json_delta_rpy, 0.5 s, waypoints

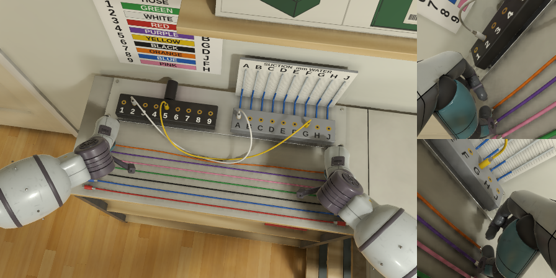R 826 -347 24, 3 -37 -93, 100 3 2, 3, tips 24 41 133, 27 75 135, 9 54 92. L 806 389 26, -1 37 -93, -100 -4 -1, 3, tips 24 -42 133, 27 -75 136, 8 -54 93. Base. Camera 478 -9 1094, 34 6 -94, 16 -99 -1

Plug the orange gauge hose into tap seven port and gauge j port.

{"right": {"position": {"x": -0.5, "y": 0.5, "z": -23.6}, "rotation": {"roll": 0.0, "pitch": 0.0, "yaw": 0.1}, "thumb": {"thumb_x": 0.2, "thumb_y": 0.6, "thumb_z": 0.3}, "index": {"index_x": 0.0, "index_y": -0.1, "index_z": 0.0}, "middle": {"middle_x": 0.0, "middle_y": 0.0, "middle_z": 0.1}}, "left": {"position": {"x": -0.9, "y": -0.3, "z": -24.0}, "rotation": {"roll": 0.6, "pitch": 0.0, "yaw": -0.1}, "grip": 0.03, "thumb": {"thumb_x": 0.0, "thumb_y": 0.7, "thumb_z": -0.4}, "index": {"index_x": 0.0, "index_y": 0.2, "index_z": 0.0}, "middle": {"middle_x": -0.1, "middle_y": -0.1, "middle_z": 0.1}}, "base": {"forward": -0.1, "left": 0.0, "turn_left": 0.0}}
